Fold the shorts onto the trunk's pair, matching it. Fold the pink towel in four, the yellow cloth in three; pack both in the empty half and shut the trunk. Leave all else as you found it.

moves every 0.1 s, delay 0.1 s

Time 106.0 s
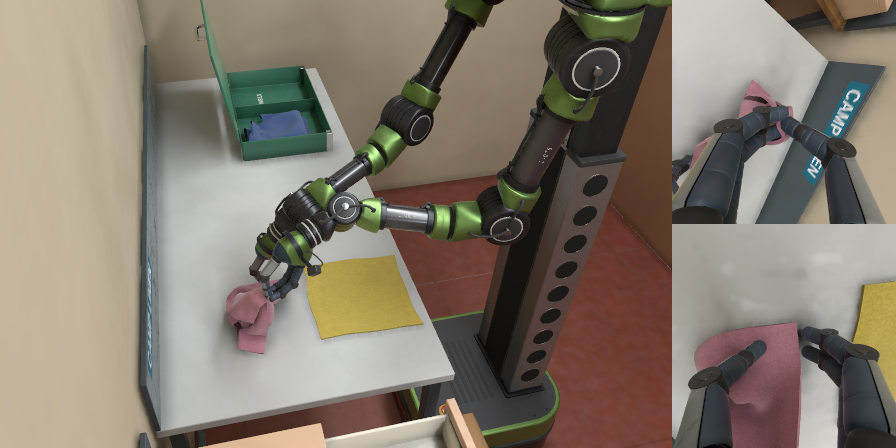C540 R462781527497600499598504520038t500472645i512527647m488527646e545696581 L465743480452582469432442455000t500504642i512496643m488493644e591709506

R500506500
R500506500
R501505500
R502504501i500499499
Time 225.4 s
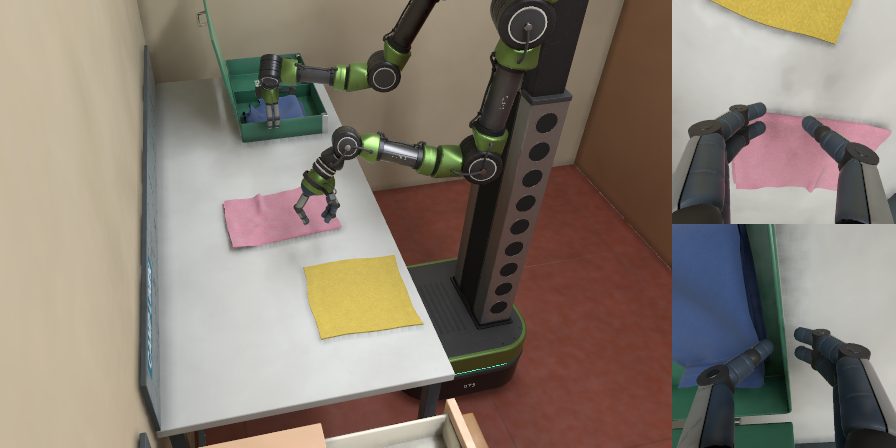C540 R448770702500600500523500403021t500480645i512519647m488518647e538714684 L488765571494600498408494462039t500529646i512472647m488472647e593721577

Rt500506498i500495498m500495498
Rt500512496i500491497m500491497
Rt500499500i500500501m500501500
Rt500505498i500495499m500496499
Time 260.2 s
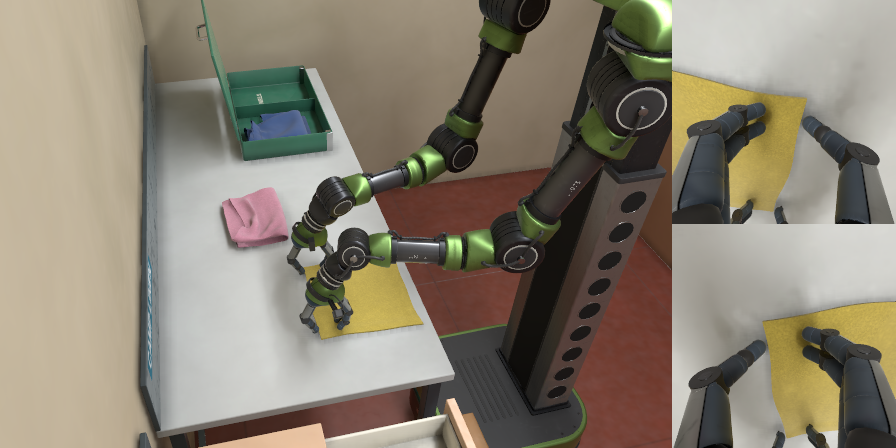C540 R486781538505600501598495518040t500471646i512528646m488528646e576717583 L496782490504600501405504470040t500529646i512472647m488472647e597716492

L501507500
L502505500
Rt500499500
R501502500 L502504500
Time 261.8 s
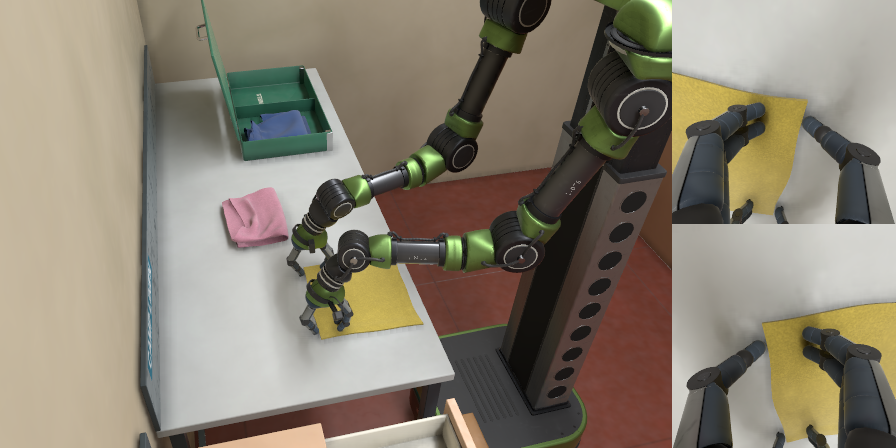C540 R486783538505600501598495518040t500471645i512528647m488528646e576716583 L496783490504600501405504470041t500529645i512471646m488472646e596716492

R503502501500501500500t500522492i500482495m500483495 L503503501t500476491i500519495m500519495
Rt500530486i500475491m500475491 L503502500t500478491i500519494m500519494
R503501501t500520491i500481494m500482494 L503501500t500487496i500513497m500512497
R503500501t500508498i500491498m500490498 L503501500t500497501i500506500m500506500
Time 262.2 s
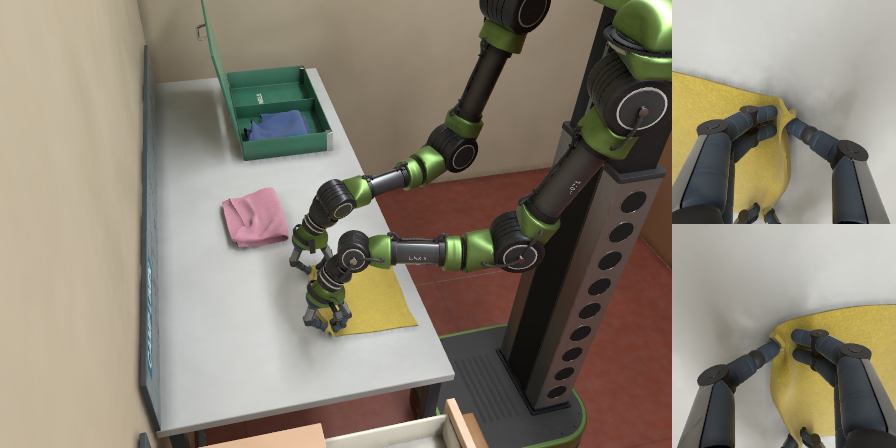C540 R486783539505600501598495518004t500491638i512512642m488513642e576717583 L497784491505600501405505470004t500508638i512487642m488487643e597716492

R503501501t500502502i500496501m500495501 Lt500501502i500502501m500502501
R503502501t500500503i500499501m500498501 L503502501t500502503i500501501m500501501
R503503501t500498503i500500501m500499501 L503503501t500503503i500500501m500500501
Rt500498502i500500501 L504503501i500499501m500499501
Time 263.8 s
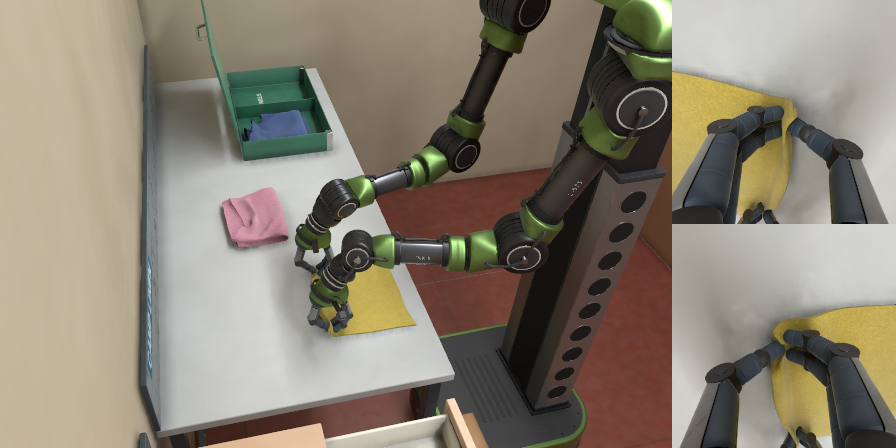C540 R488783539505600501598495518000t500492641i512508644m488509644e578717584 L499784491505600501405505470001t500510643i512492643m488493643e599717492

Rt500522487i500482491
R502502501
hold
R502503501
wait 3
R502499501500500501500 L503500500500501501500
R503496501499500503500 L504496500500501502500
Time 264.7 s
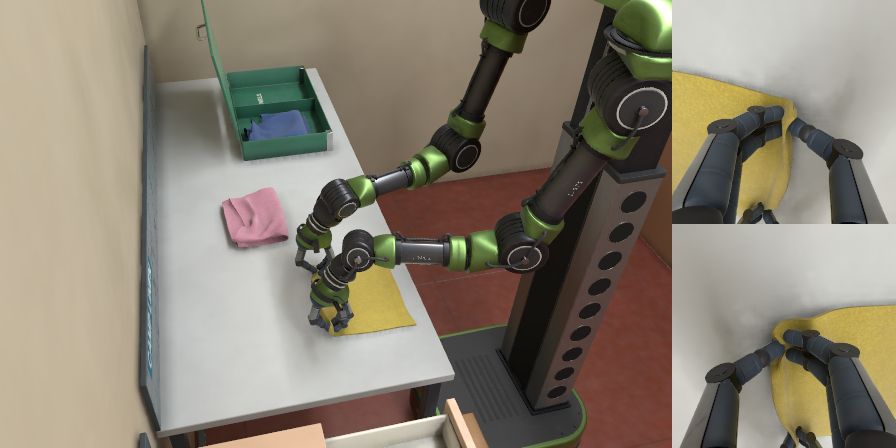C540 R489783539505600501598495518000t500492641i512508644m488508644e578717584 L499784492504600501405505470001t500510643i512492643m488493643e599717492

R504493502499499504500 L506493500499500504500
R505491502498499505500t500522487 L506489500499500504500
R505489502499499505500i500481491m500482491 L507488500498500505500t500474485
R506489502499500506500 L507488500499500505500
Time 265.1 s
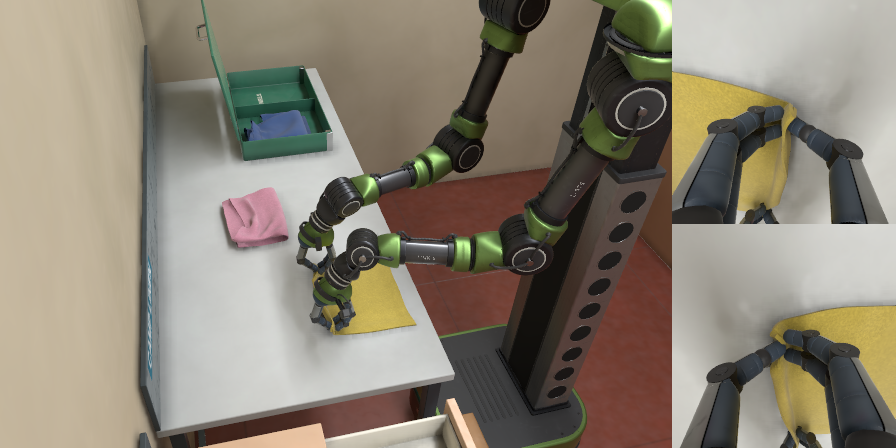C540 R490782539501600500598499518000t500493641i512508644m488506644e581718585 L500782492501600501405501470001t500510643i512492643m488493643e602718492

R506489503499500506500 L507489500498500506500
R506489503498500507500t500521487 L508490500498500506500
R508490504498500507500 L509490500498500507500t500474484m500518491
R510490505498500508500 L512490500498500508500
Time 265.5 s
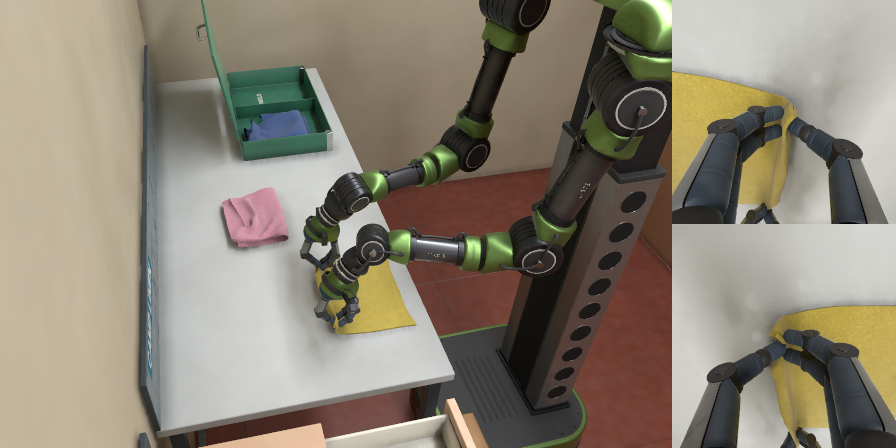C540 R491778540496600499598505519000t500494641i512508644m488505644e586720588 L502779492496600499405496470001t500510643i512492643m488493643e608719492

R512491506498500508500 L513490500498500509500
R512492505498500509500 L514492500498500509500
R512495505498501508500 L514496501498500508500
R512499505498501508500m500483491 L513499501498500508500
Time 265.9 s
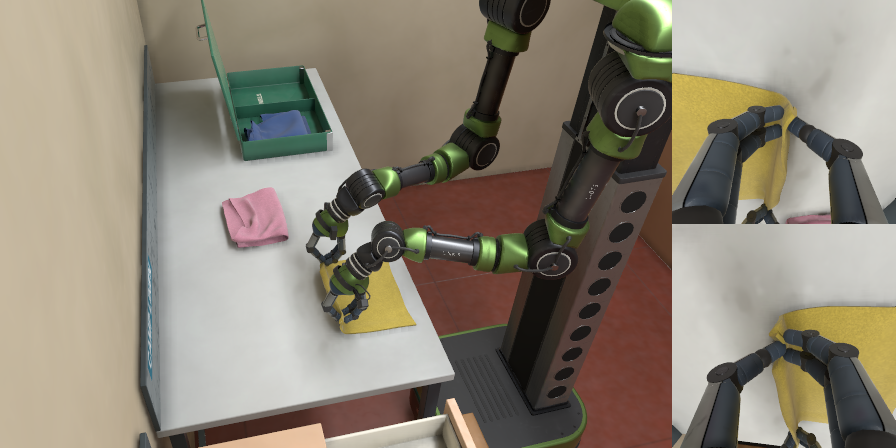C540 R494775540487599496597514519000t500494641i512508644m488505644e593721592 L505775492487599497405486471001t500510643i512492643m488493643e616721491

R512502505498501508500 L513502501498500507500
R512504505499500508500 L512503501497500508500
R510504504499500508500t500522487 L512504501497500507500
R509505504499500507500 L510505501498500507500
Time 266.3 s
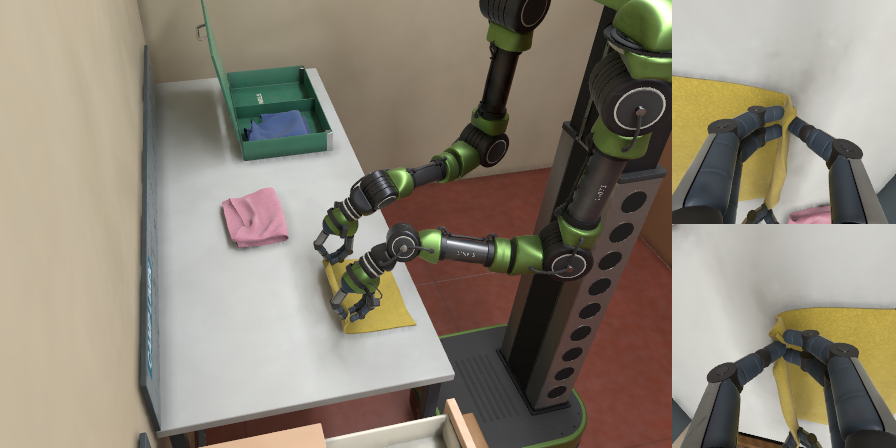C540 R498775541476597494595524517000t500494641i512508644m488505644e600722596 L509775493477597495407476471001t500510643i512492643m488493643e624721491

R506506504498500506500i500480490 L507506500498500506500
R505507503499500505500 L505507500499500506500i500518492
R503508503499500505500 L504507499499500505500
R502508502499500505500 L503508499499500504500
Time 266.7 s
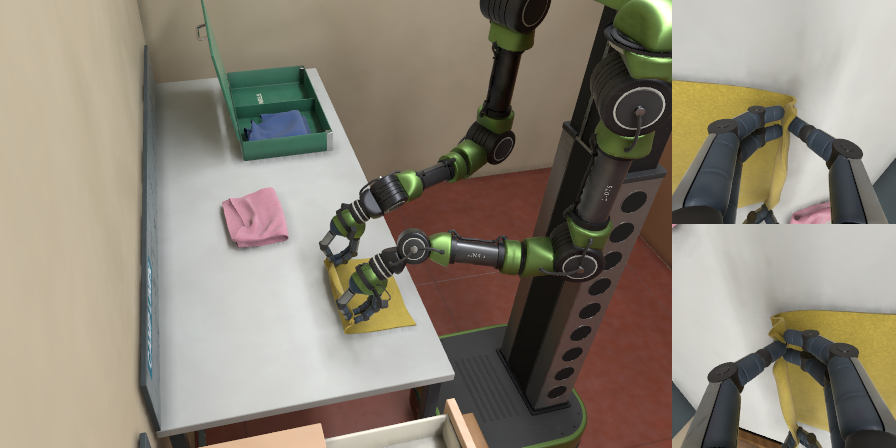C540 R500777542470595492593531517000t500494641i512508644m488505644e604722599 L511777493470595493409469472001t500510643i512492643m488493643e630722490

R502509502499500504500 L503508499499500504500
R501508502499501504500 L502509499498500504500
hold
R501503502 Lm500517492
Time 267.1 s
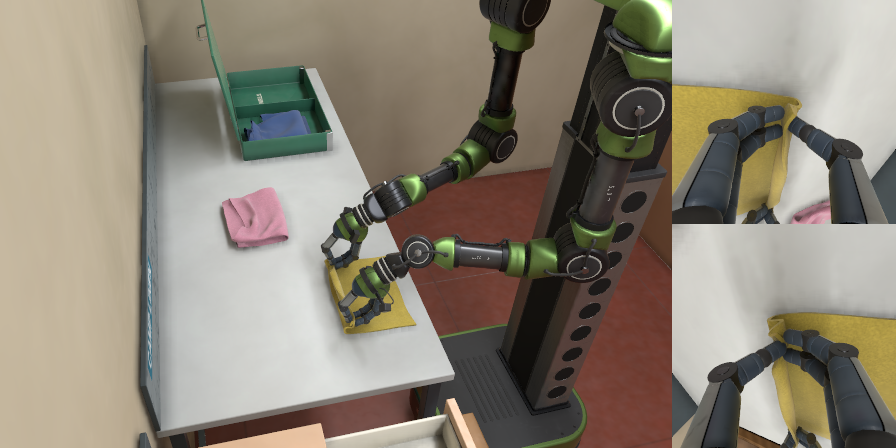C540 R501780542465593490592536517000t500494641i512508644m488505644e606721600 L512780493465593492411464472001t500510643i512492643m488493643e632722490

hold
R501501502501500500500
R500500502
hold
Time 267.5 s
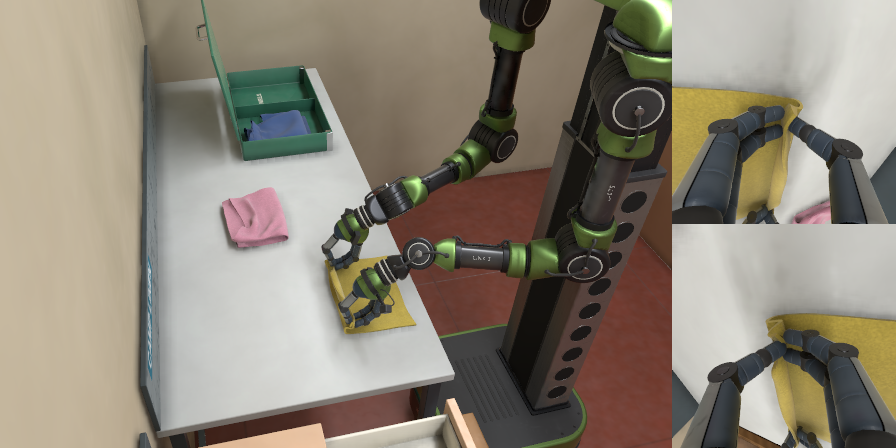C540 R501780542464593490591537517000t500494641i512508644m488505644e606721600 L512780493464593492411463472001t500510643i512492643m488493643e632721490

R500500502
R501500502501501498500t500519489i500482491m500485492 L502500498500500498500t500476486i500516493m500515493
R502499503502501494500t500508497i500492497m500495498 L503499499501499494500t500488494i500507498m500506498
R503498502503501490500t500493503i500505501m500508502 L503498499502499490500t500503501i500494502m500493502
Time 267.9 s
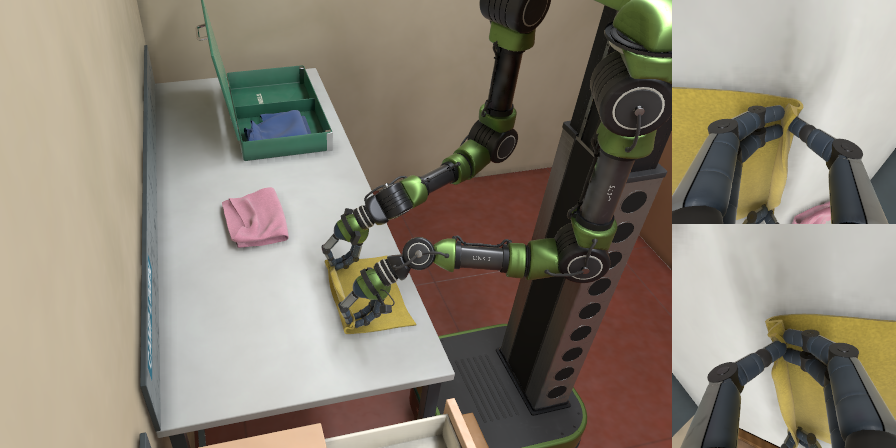C540 R501780542465593491592536517000t500494641i512508644m488505644e606721600 L512780493465593492411464472001t500510643i512492643m488493643e632721490

R504498502503500488500t500487504i500510502m500512503 L503498500503500487500t500508502i500490503m500489503
R505498502503500487500t500483504i500513502m500514502 L503498500503500486500t500511502i500487503m500487503
R505498501503500487500t500488502i500510501m500510501 L503497502504500487500t500510502
R505497500504500487500t500493501i500507501m500507501 L504497502503500487500t500507501i500494501m500494501
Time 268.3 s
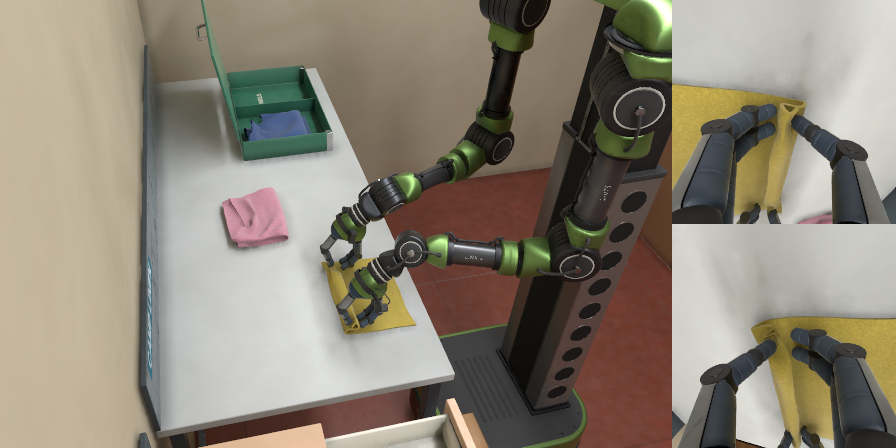C540 R503780543478597494596523518020t500481645i512518646m488518647e603722598 L513780493479598495407478471020t500519645i512482646m488482646e628722490

R505497500504500487500t500498500i500503500m500503500 L503497503504500487500t500503500
R505498500503500487500t500497500i500503500m500503500 L503497502503500487500t500503500i500497500m500497500
R505498500503500487500t500498500 L503498502503500487500
R505498500503500487500t500496500i500504500m500504500 L504498501503500487500t500504500i500496500m500496500
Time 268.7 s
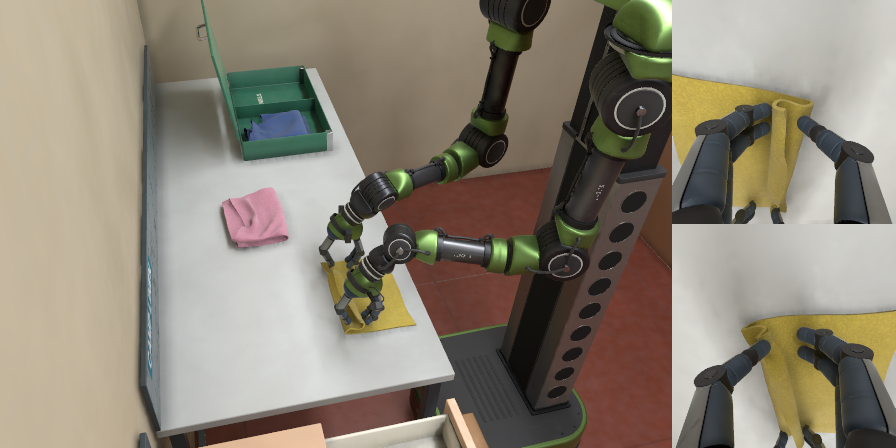C540 R505780543493600498598508518029t500476645i512523647m488523647e599721595 L514780494493600498405493470030t500524646i512477647m488477647e622721491

R505497500503500487500 L503498502503500487500
R505498501503500489500 L503498502503500489500t500502500
hold
hold
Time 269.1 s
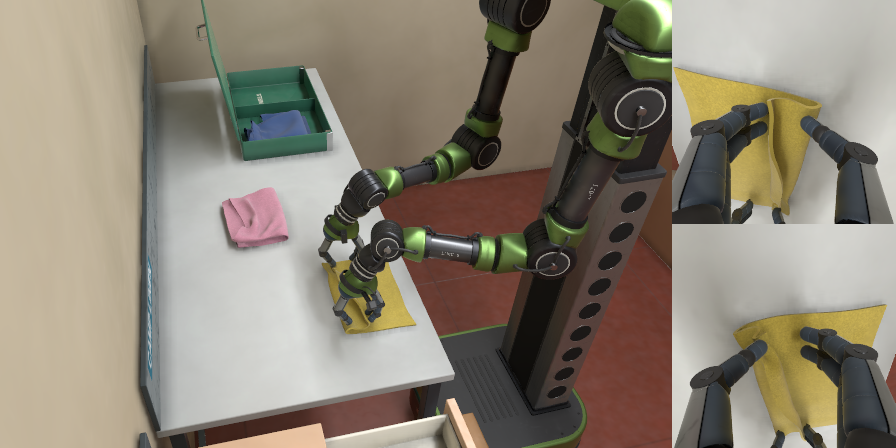C540 R506779543507600501598493518036t500473646i512526647m488526647e593721592 L516779495508600502405508470036t500527646i512474647m488474647e615721492

R501499500500500499500
L501499500
hold
hold
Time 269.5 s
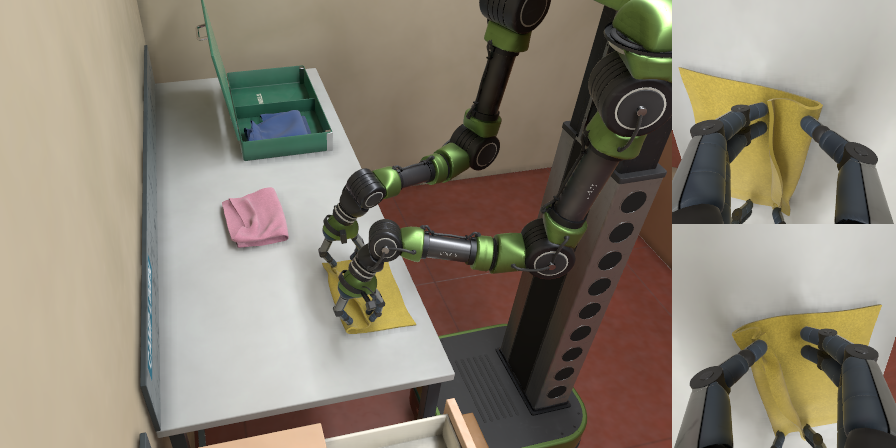C540 R506779543509600502598491518036t500473646i512526647m488526647e592721591 L516779495509600502405509470036t500527646i512474647m488474647e614720492

hold
hold
R500500500 L500500500
hold
hold
R501500501
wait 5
R502500500 L504500501
R503500501 L506500502
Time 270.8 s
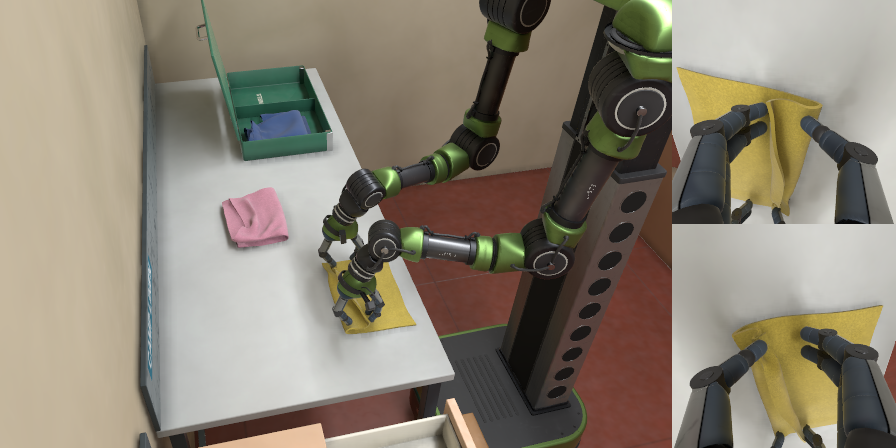C540 R506779543509600502598491518036t500473645i512526647m488526647e592721591 L515779495509600502405509470036t500527646i512474647m488474647e613720492

R504501501500500499500t500501500 L509499502500500499500
R505501502 L509499502
R505501502 L509499502
R506501502 L509500502
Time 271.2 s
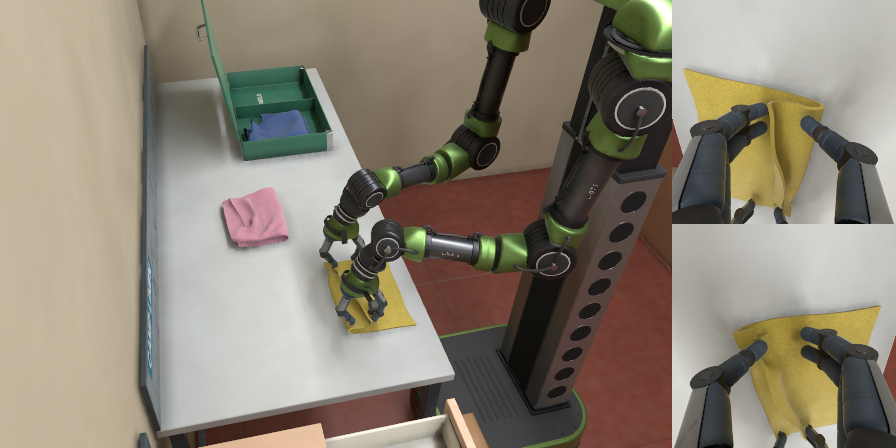C540 R507780543509600502598491518036t500473645i512526647m488526647e593721592 L518779495509600502405510470036t500527646i512474647m488474647e615721492

R506500501501500499500 L509500502500500499500
R506501501 L509499502
R506501502 L509499502
R507501502 L509499502
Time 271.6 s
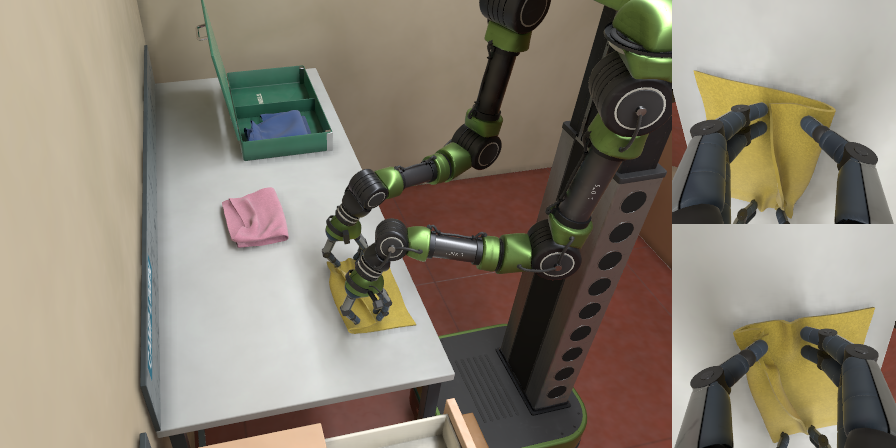C540 R509780544510599502598490518036t500473645i512526647m488526647e594721592 L520779496510599502405510470036t500527646i512474647m488474647e617721491

R508501503 L509500502
R509501503t500499500 L510500502
R509501503 L510500502
R508501502 L510500502
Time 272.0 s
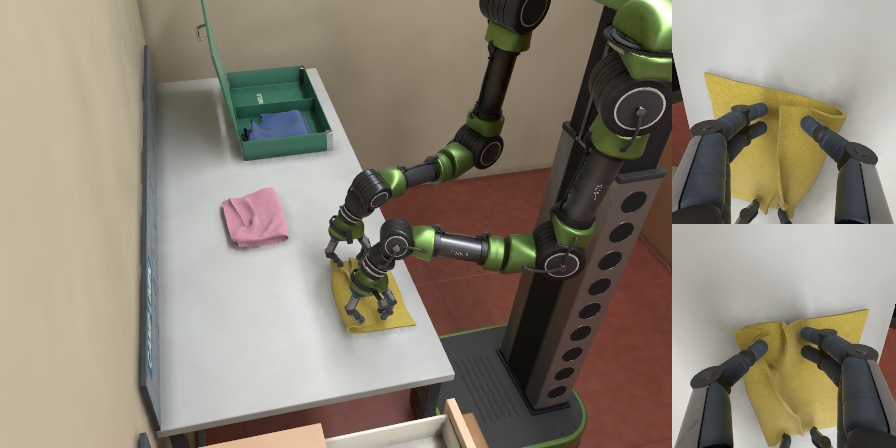C540 R511780545510599503598490518036t500473645i512526647m488526647e595721593 L523779496510599502405511470036t500527646i512474647m488474647e620721491

R508501502 L509500502
R508501502 L509500501
R508499502t500501500 L509499501
R507497502 L509497502
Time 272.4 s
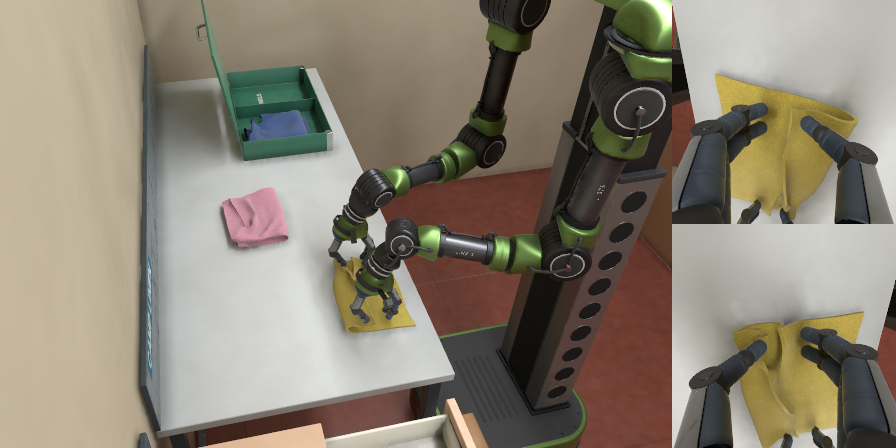C540 R513780545510599502598490518037t500472645i512526647m488526647e597721594 L526780497510599502405511470036t500527646i512474647m488474647e623721491

R506495502 L509495502
R506493502 L510493502
R508491502 L511492502
R510490502 L511491502
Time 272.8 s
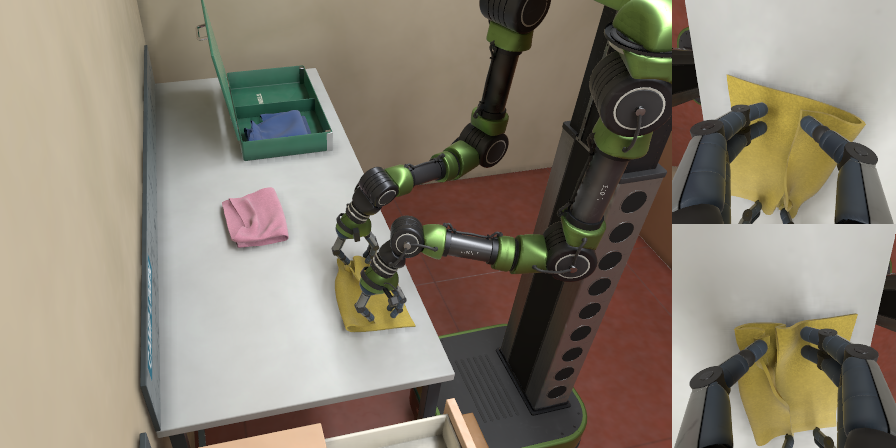C540 R515779546510599503598489518036t500473645i512526647m488526647e599721595 L529778497510599502405511470036t500527646i512474647m488474647e626722491

R513488502 L511489502
R515486503 L511488501
R517484503 L512486501
R518484504 L511485502
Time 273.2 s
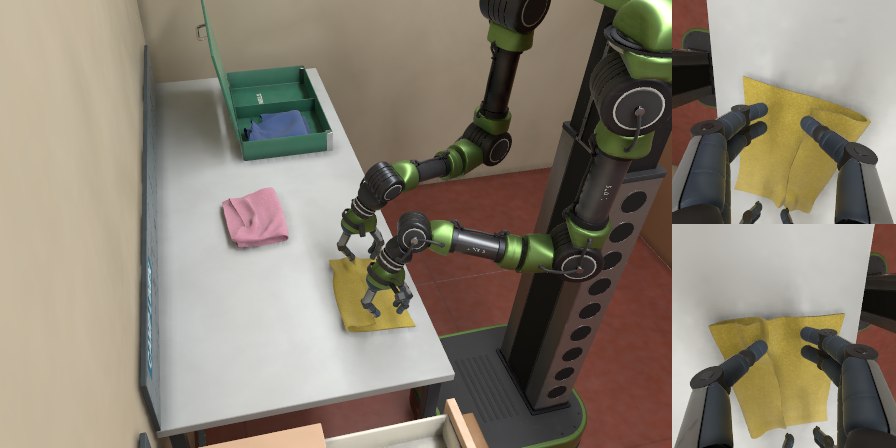C540 R519775547510599502598490518036t500473645i512526647m488526647e602722597 L533775498510599502405511470036t500527646i512474647m488474647e629722490

R513488502 L508489502
hold
hold
hold
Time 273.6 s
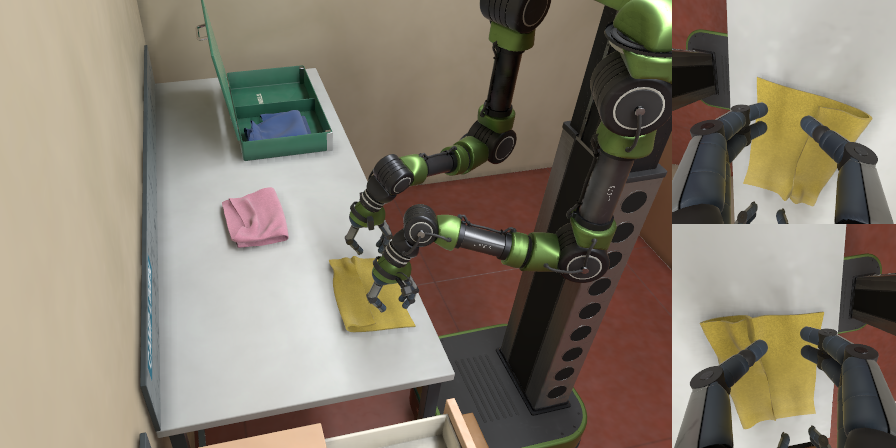C540 R524771547510599502598490518036t500473645i512526647m488526647e605721599 L535771498510599502405510470036t500527646i512474647m488474647e631722490

hold
hold
R507501501499500501500t500499500 L505501500500501501500
R512502502499500503500i500501500m500501500 L508503500500501502500t500501500i500499500m500499500
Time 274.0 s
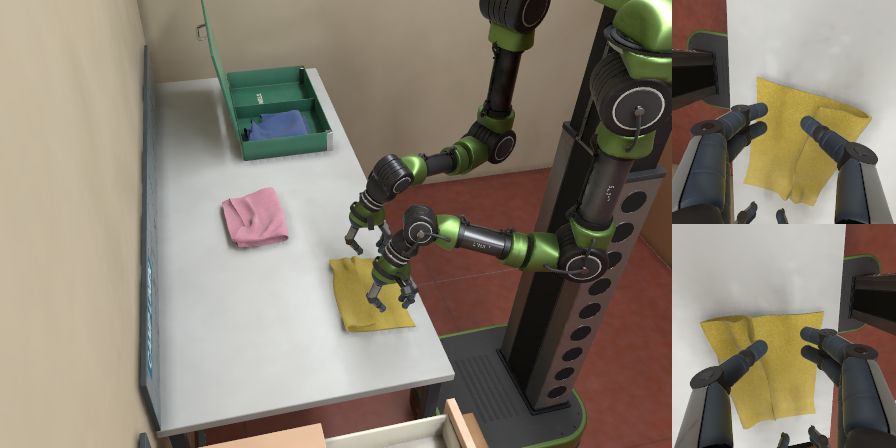C540 R524771547510599503598489518036t500473645i512526647m488526647e605722599 L535771498511599502405511470036t500527646i512474647m488474647e631722490

R518505502499500504500 L512505500500501504500
R520506502499501505500t500498500i500502500m500502500 L514506501499501506500t500502500i500498500m500498500
R521508502498501506500 L515508501498502506500
R520509503498501507500 L514509501498502507500
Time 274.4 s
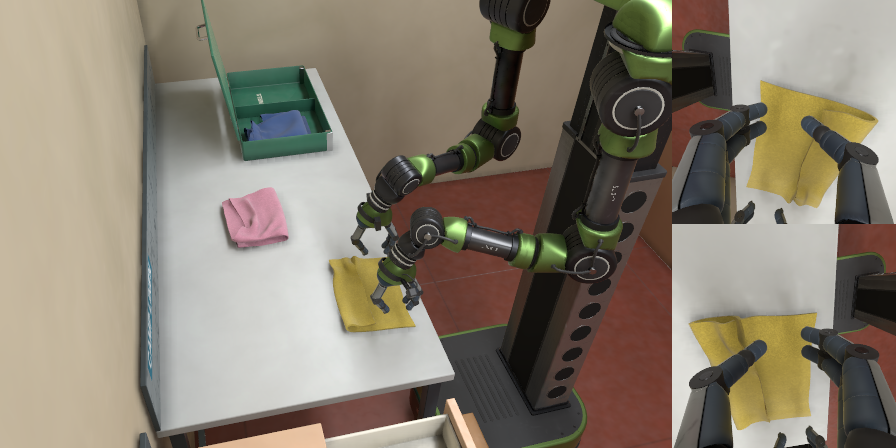C540 R528773548507600501598493518038t500472645i512527647m488527647e610721603 L538773498507600502405507471038t500528646i512473647m488473647e636721489

R517510502498501506500 L511510501499502506500t500501500
R513511501499500505500 L509510501499502506500
R509511501499500504500 L506510501
R506511501499500503500 L504511501499501503500
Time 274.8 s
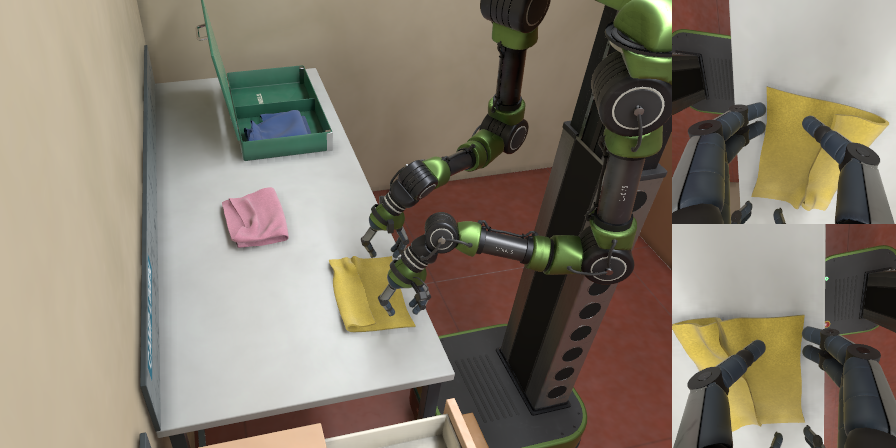C540 R534776548499600499599501517040t500471645i512528647m488528647e615720609 L542776498500600500404500474040t500529646i512472647m488472647e644720488

R504510501499500503500 L503511501500501502500
R503509500 L503510501500501502500
R503508500 L502508500500501502500
R502507500500500501500 L501506500
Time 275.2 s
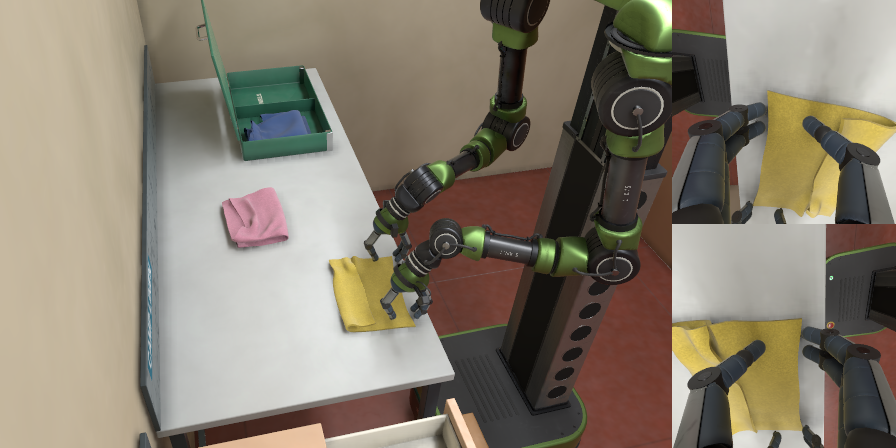C540 R535780548496600499598504517040t500471645i512528647m488528647e617719612 L543780499497600499403497475041t500530646i512472647m488472647e646720487

L501504500
hold
hold
hold
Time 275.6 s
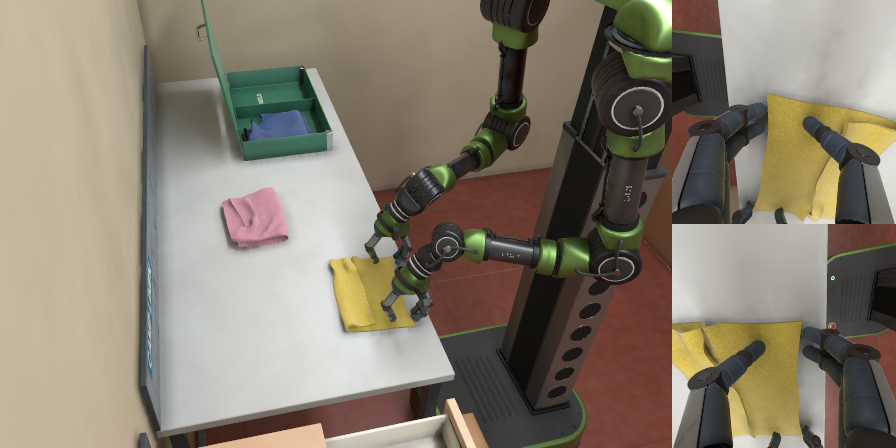C540 R535782548495600499598505517040t500471645i512528647m488528647e617719612 L543782499496600499403496475041t500530646i512472647m488472647e647720487

R501500500
R501502500500500499500 L501502500
R501504500 L501505500500500499500
R500504500500500498500 L501507500500500498500
R500505501501500498500 L500507501500500497500
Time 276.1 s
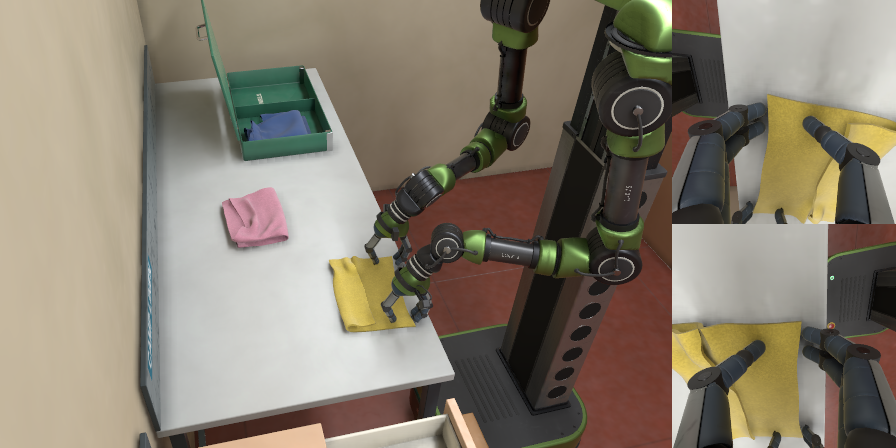C540 R535782548496600499598504517040t500471645i512528647m488528647e617719612 L543783499496600499403496475041t500530646i512472647m488472647e647720487

R500505501 L501507501
L501505500i500499500m500499500
R500504501500500499500m500501500 L502504500
R500503501i500501500 L501503500m500499500
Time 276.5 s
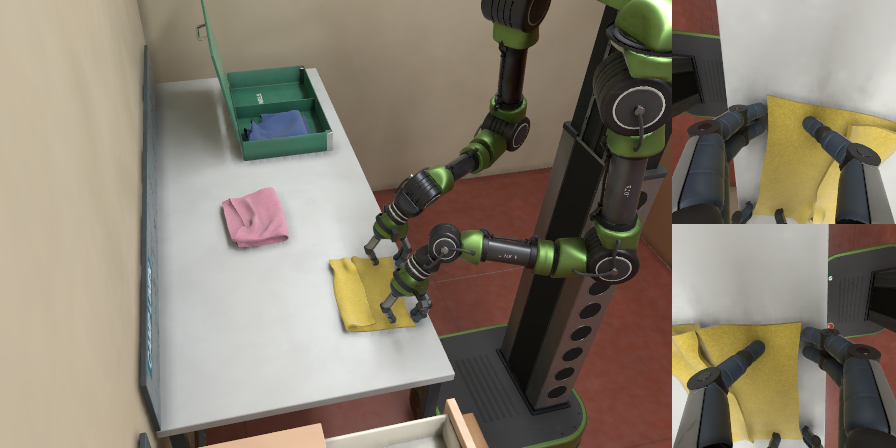C540 R535783548497600499598503517040t500470645i512528647m488528647e616719611 L543783499498600499403498475040t500529645i512472647m488472647e645720487

Li500499500
R501502501
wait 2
Lt500501501
Rt500499501
R501502501501501499500 L502503500501500499500
R500502501t500506499i500495499m500495499 L501503500t500495499i500504499m500504499
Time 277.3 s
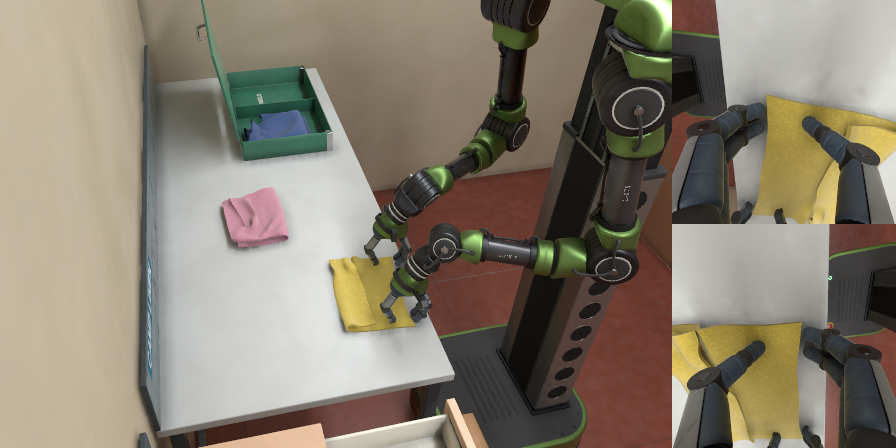C540 R535783548498600499598502517041t500471645i512528646m488528647e616720611 L543783499498600499403498475040t500529645i512471647m488471647e645720487

R499503500t500513497i500490498m500490498 Lt500489497i500509498m500509498
R498503500t500522492i500483495m500483495 L500503500t500481494i500515496m500515496
R498502500t500500501i500500501m500500501 L500502500t500474490i500520494m500520494
Rt500504500i500496500m500495500 L499502500i500517495m500517495
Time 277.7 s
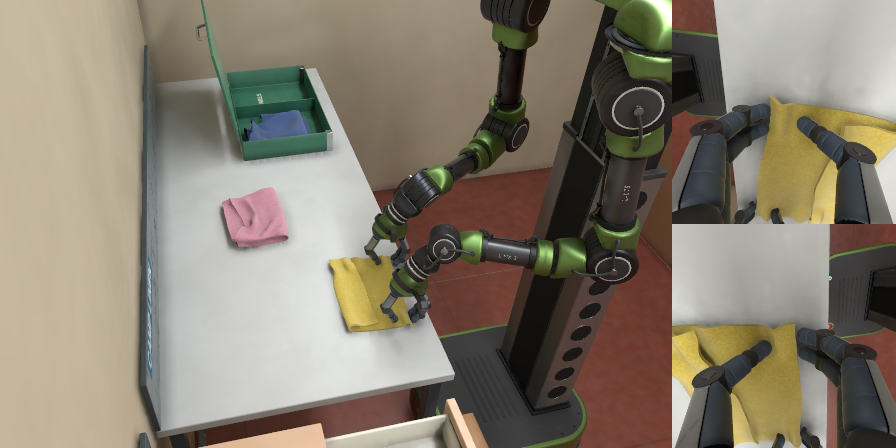C540 R535783548498600500599502516028t500478644i512523645m488523645e616720610 L543783499498600500403498475029t500523644i512476645m488477645e645720487

R499500500t500508498i500492498m500491498 L499501500t500491497i500510498m500510498
R499501500t500510497i500490498m500490498 L499501499t500499502i500504501m500503501
R498502500t500508498i500492498m500492498 L499501499t500501503i500501501m500501502
Rt500502501i500497500m500497500 L498502499t500502503i500500501m500500502
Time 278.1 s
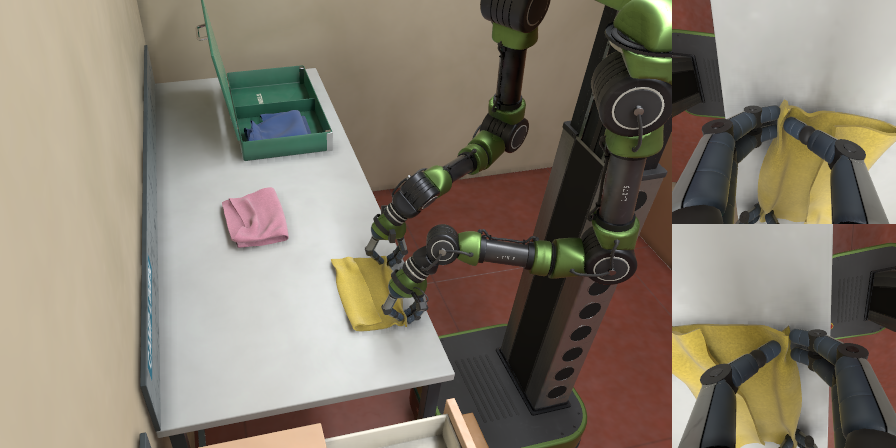C540 R534784548499600500599501516005t500490641i512513643m488512644e615720610 L542784499499600500403499475003t500508640i512488643m488489643e644720487

R498501500t500500502i500499501m500499501 Lt500503503m500500501
R498502500t500498502i500500501m500500501 L498503499t500504503i500499501m500499501
Rt500499501i500498500m500499500 L498503499t500507504i500496502m500497502
R498503500i500498500m500498500 L498503499t500509504i500497502m500497502
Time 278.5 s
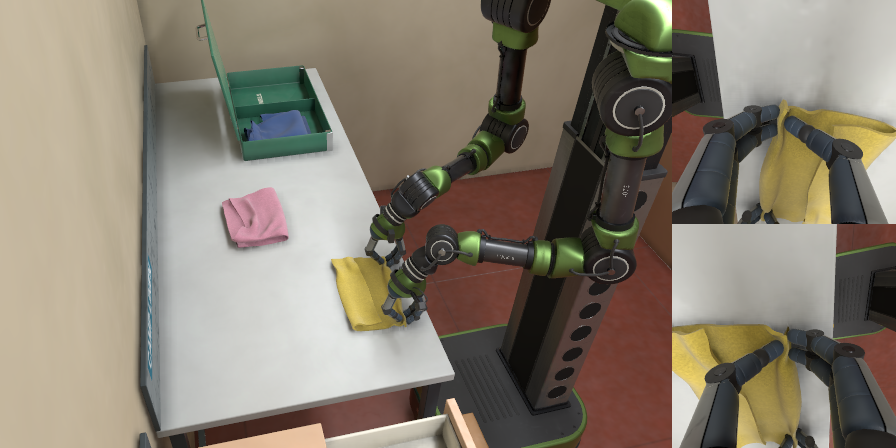C540 R534784548498600500599502516004t500491642i512512645m488512645e615720609 L542784498498600500403499475005t500509642i512487645m488487645e644720488

R498503499t500501501i500497500m500497500 L498503499t500506504i500500502m500499502
Rt500506498i500493498m500493498 L498503499t500500501i500502500m500502500
R498503500t500511495i500489496m500489496 L498504499t500493497i500507497m500508497
R497502500t500515492i500485494m500485494 L497504499t500485493i500513494m500514494
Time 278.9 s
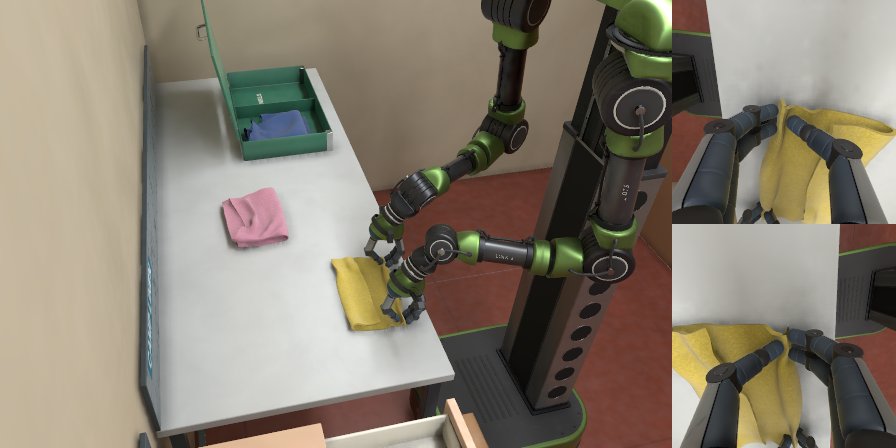C540 R533784548498600500599502516003t500491642i512512645m488511645e615720609 L541783498498600500403498475009t500512644i512485646m488486647e643720488

R497502500t500518490i500484493m500483492 L498502499t500484492i500514494m500515494
Rt500521487i500481491m500480490 L499502499t500480489i500518492m500518492
R498502500t500522487i500481491m500480490 L499502499t500478487i500520491m500520491
Lt500476485i500521490m500520490
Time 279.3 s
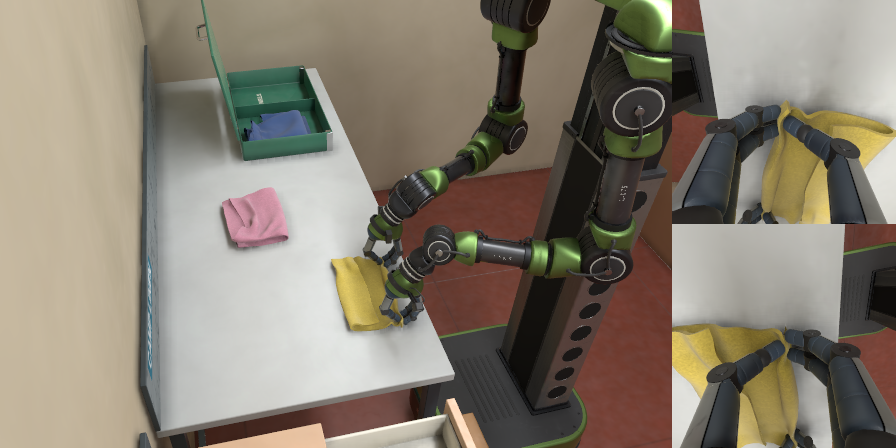C540 R532784548499600500599501516000t500493641i512509644m488509644e614720608 L540784498498600500403499475000t500507642i512489645m488490645e643721488

R498502500t500522487 L498503499m500520490
Rm500480490
hold
R499502500
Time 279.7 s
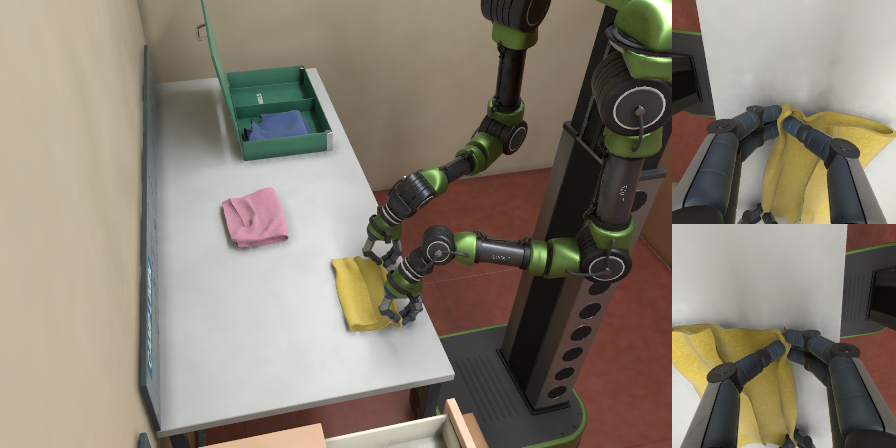C540 R532784548499600500599501516000t500493641i512509644m488509644e614720608 L540784498498600500403498475000t500507642i512490645m488491645e642721488

hold
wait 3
R499498500501500499500 L499499500500500498500
R497494500501500498500 L498495500500499497500
R496491500501500497500 L497492499501499496500
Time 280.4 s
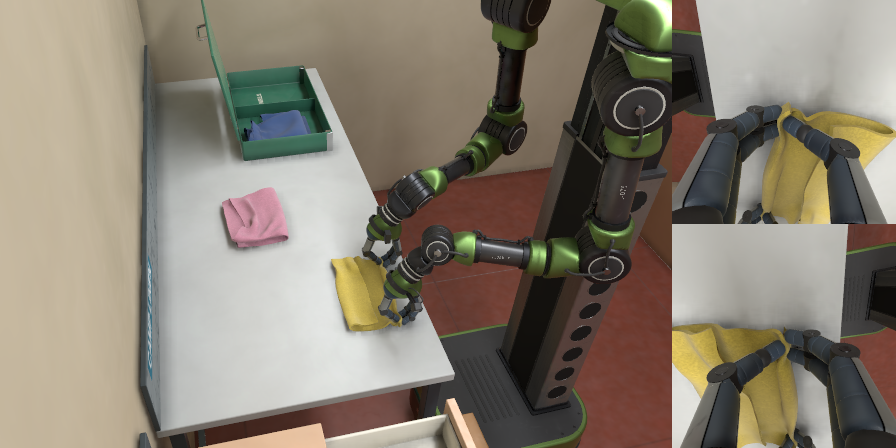C540 R532783548499600500599501516000t500493641i512509644m488509644e614720608 L539783498499600500403499475000t500507642i512490645m488491645e642721488

R495489500501500496500i500481491 L496489499501499496500
R495488500501500496500m500481490 L495488499501499496500m500520490
R494488499501500496500 L495488499500499496500
R493488499501500496500t500521487 L493489499501499496500
